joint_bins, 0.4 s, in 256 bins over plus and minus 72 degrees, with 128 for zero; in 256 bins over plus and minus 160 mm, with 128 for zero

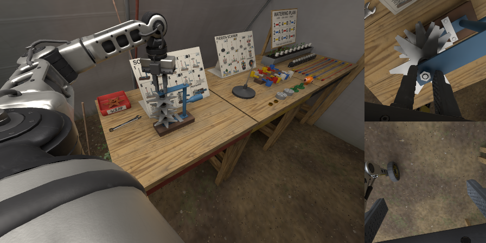R joints 106 15 73 110 71 97 52, 160 -553 1091, 0 0 -100, 0 -100 0, 110. L joints 79 78 -66 96 -91 103 49, 405 447 1022, 0 1 -100, 53 -85 0, 22. Torso joints 420. Base. Head 42 43. Camera 101 56 1299, 54 50 -68, 68 -74 0

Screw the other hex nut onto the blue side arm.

128 128 128 128 128 128 128 255 132 129 123 128 129 126 216 51 128 128 128 128 128 128
